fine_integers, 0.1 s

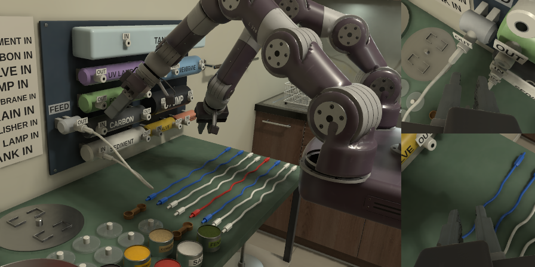R 550 -145 1002, 46 -45 -77, -69 -73 2, 21. L 650 180 1104, 49 46 -75, 47 -86 -22, 21. Base. Camera -69 917 1398, 49 -81 -32, -85 -53 6
54950,-14460,100167,25391,-9990,9087,2083,64991,17957,110390,-25763,-5454,-8611,2082,0,0,0

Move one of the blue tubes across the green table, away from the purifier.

54721,-18020,98845,24499,-11308,8846,2083,63962,16068,108279,-25094,-7654,-8369,2082,8,-4,-1
